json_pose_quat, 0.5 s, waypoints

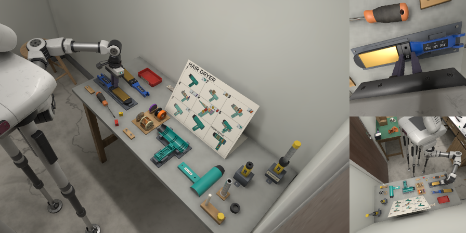R 676 -32 48, -13 4 -99, 30 96 0, 18. Base. Camera -140 -793 1021, 60 27 -75, 48 -87 7
{"arm": {"position": [0.676, -0.032, 0.048], "rotation": [0.068, -0.149, -0.986, -0.011], "gripper": 0.018}, "base": [0.000, 0.000, 0.000]}

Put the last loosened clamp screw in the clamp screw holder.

{"arm": {"rotation": [0.066, -0.149, -0.987, -0.010], "gripper": 0.015}}
